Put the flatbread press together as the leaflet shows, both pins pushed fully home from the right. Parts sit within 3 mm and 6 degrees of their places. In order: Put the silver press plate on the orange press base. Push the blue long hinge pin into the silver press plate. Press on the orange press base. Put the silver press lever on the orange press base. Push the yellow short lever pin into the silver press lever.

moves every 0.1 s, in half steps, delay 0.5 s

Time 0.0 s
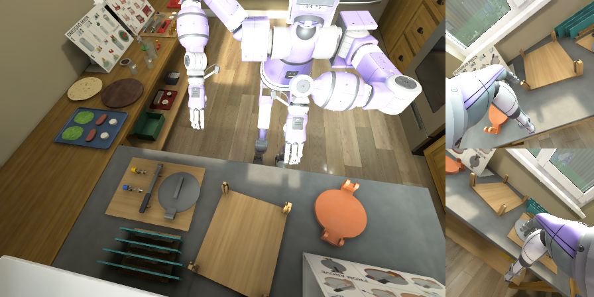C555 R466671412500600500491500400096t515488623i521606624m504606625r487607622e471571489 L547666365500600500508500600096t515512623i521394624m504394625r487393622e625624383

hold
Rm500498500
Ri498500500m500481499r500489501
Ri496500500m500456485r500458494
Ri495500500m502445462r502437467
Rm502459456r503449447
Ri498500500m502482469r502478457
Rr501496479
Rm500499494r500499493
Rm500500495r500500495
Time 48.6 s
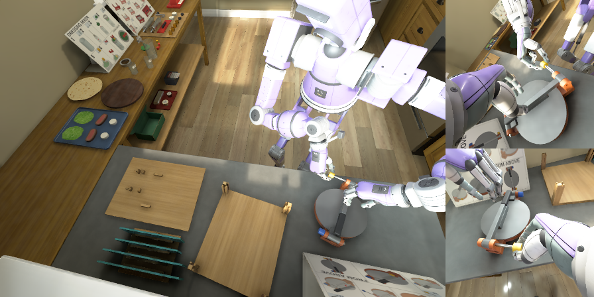C555 R598708357564576485447530421008t515531624i515562625m507545563r490543556e534697434 L609687321493599490583500444030t515476624i521431625m504431625r487430621e688627352

hold
hold
hold
hold
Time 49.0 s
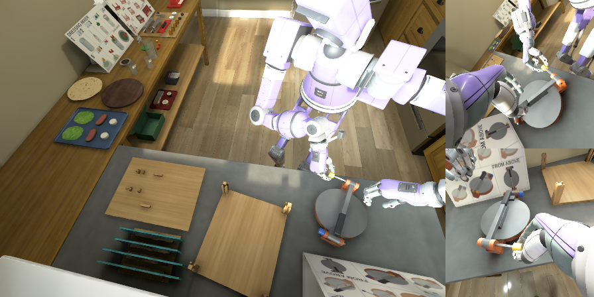C555 R598708357564576485447530421008t515531624i515562625m507545563r490543556e534698434 L616675317493599490583500444030t515476624i521431625m504431625r487430621e690627355

R506500496t502515496i503484495
R513500491t502517495i503482494
R519500489
R519500489500502500500e513494488
R522500488e514492485
R526500484e510488476
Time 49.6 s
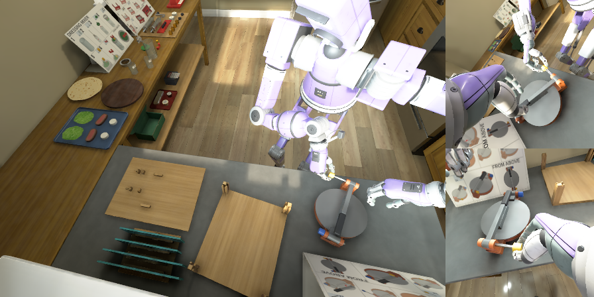C555 R598708357564576485446530421008t515531624i515562625m507545563r490543556e534698433 L616675317493599490583500444030t515476624i521431625m504431625r487430621e690627355

R526500484e505486473
R522498487e504486475
R519500489e502488479
R515500492e501490480
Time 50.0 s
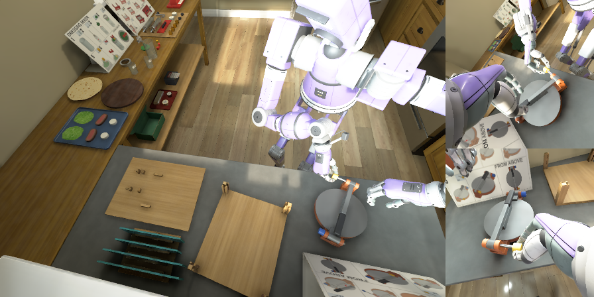C555 R602708355563576485446530421007t515531624i515562625m507545563r490543556e538697430 L616674317493599490583500444030t515476624i521431625m504431625r487430621e690626355

R509500496e499494488
hold
hold
hold
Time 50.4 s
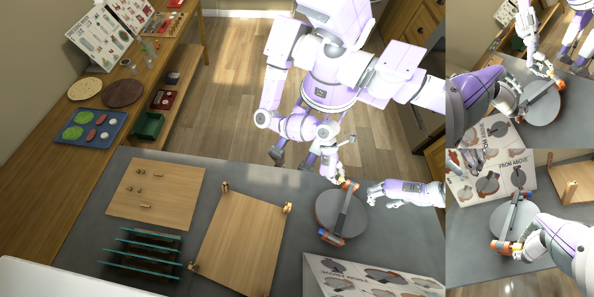C555 R607708352563576485446530421007t515531624i515562625m507545563r490543556e538694425 L616675317493599490583500444030t515476624i521431625m504431625r487430621e690626355

Rt502509498i502491497
Rt501500500i500499500
Rt500499500i500501500
Rt500499500i500501500
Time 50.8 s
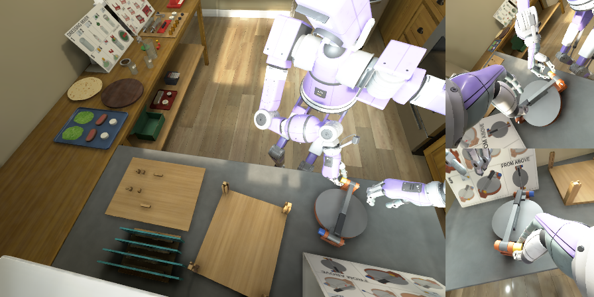C555 R608708351563576485446530421008t514531624i516562625m507545563r490543556e538693423 L616675317493599490583500444030t515476624i521431625m504431625r487430621e690626355

R503500499t500498500i500502500
Rt500497500i500502500
Rt501492500i500509500m500499504r500499504
Rm500499506r500499505
Ri500506500m499500507r500499505
Rm499500506r500499505
Rm500500505r500499505
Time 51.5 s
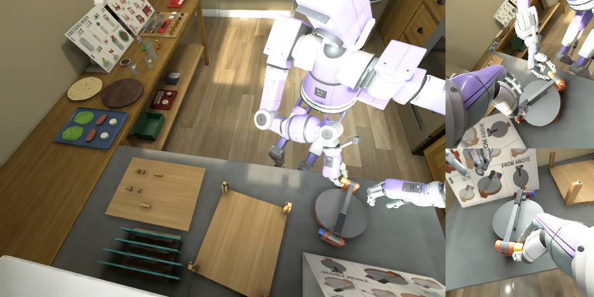C555 R609708351563576485446530421011t514528624i515565626m507545563r490543556e539693423 L616675317493599490583500444030t515476624i521431625m504431625r487430621e690626355

Rr500499504
R500490500m500500502e493494492
R500472500e485480477
R494450499m500500501e472464461
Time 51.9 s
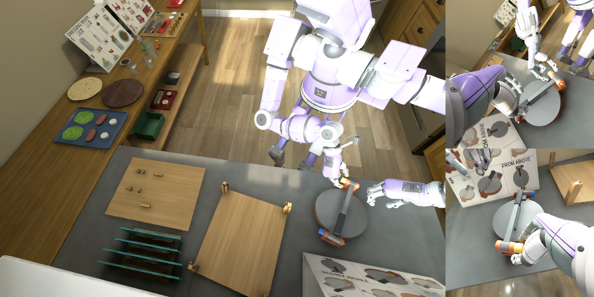C555 R609708351563576485446530421022t515521624i515573626m506544569r490542561e539693423 L616675317493599490583500444030t515476624i521431625m504431625r487430621e690626355

R484432496e460448451
R467422495e444434447
R448420492e429424455
R436422490e433434473
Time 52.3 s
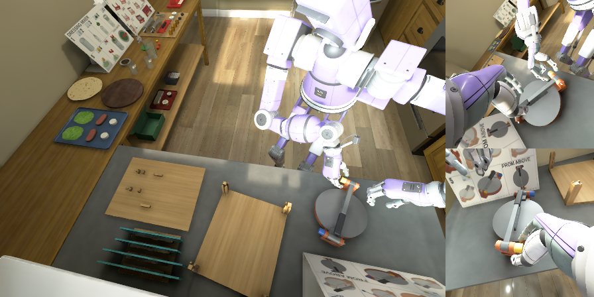C555 R609706351564576485446530421023t515521624i515573626m506544573r490541566e537691421 L616675317493599490583500444030t515476624i521431625m504431625r487430621e690626355

R436428490e450452488
R450444493e466470496
R465460494
R478474495
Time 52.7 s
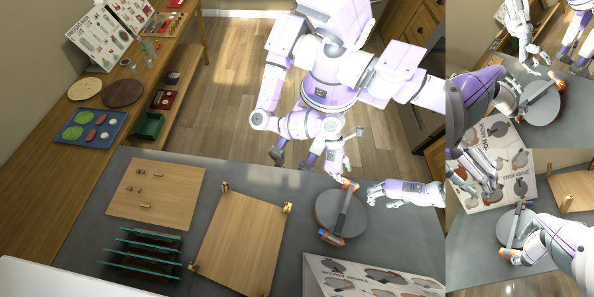C555 R604692350563576484446529421023t515521624i515573626m506543574r490540566e526678411 L616675317493599490583500444030t515476624i521431625m504431625r487430621e690626355

hold
hold
hold
hold
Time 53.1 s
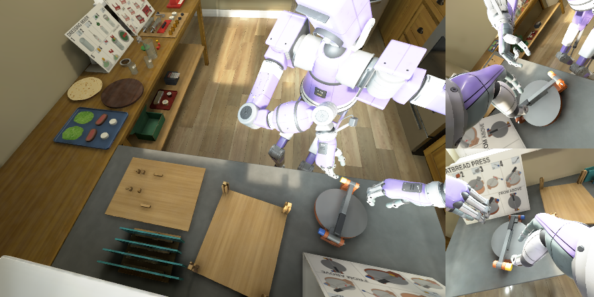C555 R592678348563576485446530421023t515521624i515573626m506543574r490540566e517670409 L616675317493599490583500444030t515476624i521431625m504431625r487430621e690626355

hold
hold
hold
hold
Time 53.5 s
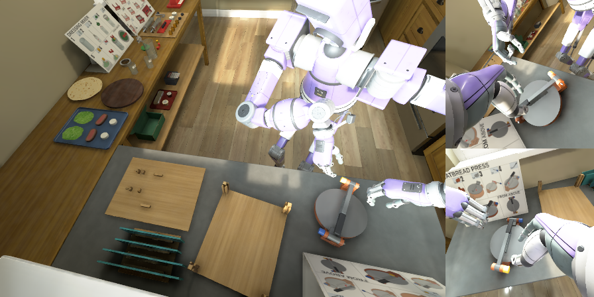C555 R590675348563576485446530421023t515521624i515573626m506543574r490540566e517669409 L616675317493599490583500444030t515476624i521431625m504431625r487430621e690626355

hold
hold
hold
hold
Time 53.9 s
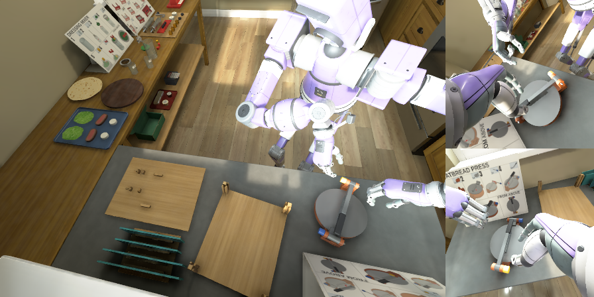C555 R590675348563576485446530421023t515521624i515573626m506543574r490540566e517669409 L616675317493599490583500444030t515476624i521431625m504431625r487430621e690626355

hold
hold
